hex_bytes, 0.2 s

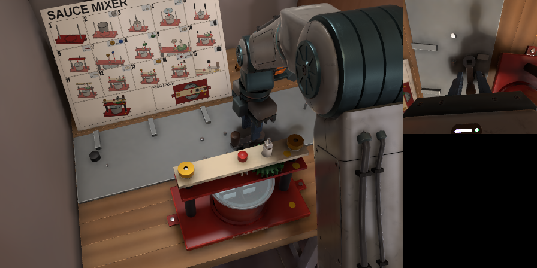R 92 667 562, 0 100 0, 44 0 -90, 30. Camera 1599, -3 77 64, 100 4 0

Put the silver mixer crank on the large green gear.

8017FF83A7FF7FF80DBA7
